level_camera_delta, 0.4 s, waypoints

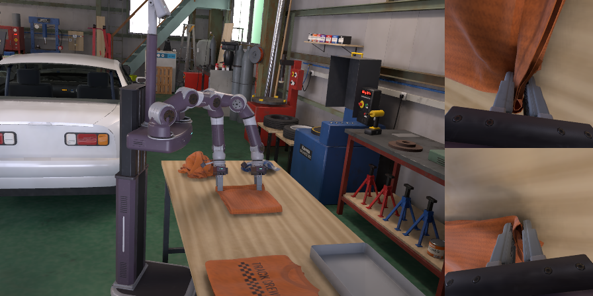R 43 816 2099, 9 94 -33, -22 34 91, 17. L 256 814 2136, 9 94 -33, -23 35 91, 20. Base. Camera 1654, 2 27 96, 100 -7 0

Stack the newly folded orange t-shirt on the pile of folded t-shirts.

R501501497500500499493 L500501496500500500491 B500500500
